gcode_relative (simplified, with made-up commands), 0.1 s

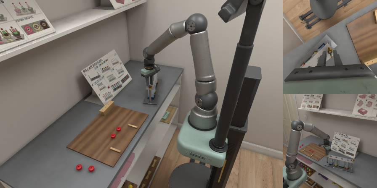R 429 -137 988, 0 0 -100, 41 91 0, 23. Camera -30 874 1671, 38 -73 -57, -90 -43 -5

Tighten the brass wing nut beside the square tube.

G91 G1 X0.0 Y-0.1 Z-4.2 A0.0 B0.0 C-3.9 S23.0
